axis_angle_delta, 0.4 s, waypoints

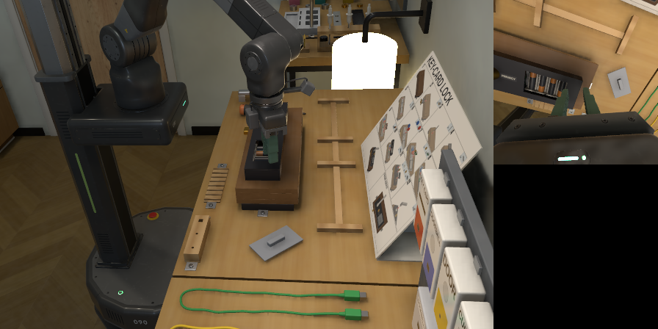R 480 -365 133, 0 1 -100, 37 -93 -1, 28. Camera 584 -1263 721, -14 81 -56, 99 12 -8

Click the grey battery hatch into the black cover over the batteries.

position: 1.7 -14.8 -7.7; rotation: -0.02 0.01 1.00 18.4
